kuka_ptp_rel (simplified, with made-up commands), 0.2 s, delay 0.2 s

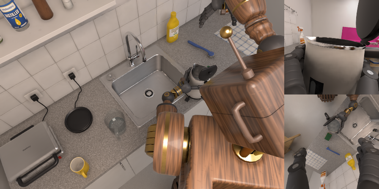R joints 112 -23 1 9 -111 -65, 666 44 1460, 0 0 -100, 0 100 0, 126, tips 0 -75 145, 23 74 147, 0 74 147, -23 74 147. L joints 8 1 77 105 -51 -13, 641 72 1064, 65 -75 12, -75 -66 0, 121, tips 0 75 144, 23 -60 148, 0 -63 148, -23 -72 147. Torso joints 937. Camera -159 215 2133, 51 15 -85, 15 -99 -8

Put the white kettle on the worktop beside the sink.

R: PTP_REL {A1 2.64, A2 -0.11, A3 -4.60, A4 0.89, A5 2.23, A6 -0.21}
L: PTP_REL {A1 -0.86, A2 0.12, A3 2.42, A4 -0.55, A5 0.21, A6 1.44}
L: GRIP(105.8)
L: SET_ring({ring_x 0.0, ring_y -1.1, ring_z -1.5})
